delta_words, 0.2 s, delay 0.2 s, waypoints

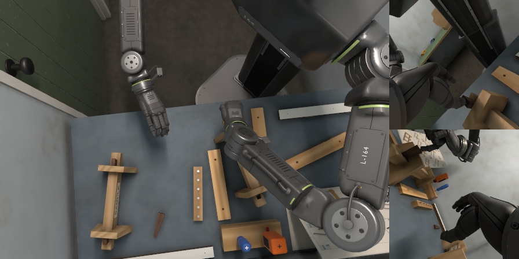R -112 911 144, 1 71 -71, 57 -58 -58, 58, tips 13 4 105, 18 75 106, 4 75 105, -11 75 102, -23 75 92. L 114 905 178, -6 100 5, 0 5 -100, 25, tips 13 -13 105, 13 -65 105, 5 -36 62, -8 -34 56, -18 -33 50. Base. Camera 1062, 0 99 15, 100 0 0

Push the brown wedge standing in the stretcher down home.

R near 1 ccw 1 open 1t500500500i500500500m500500500r500500500l499502499 L right 4 down 1 near 6 tipaway 0 open 1t500500499i500500500m500500500r500500499l500500500 B500500500
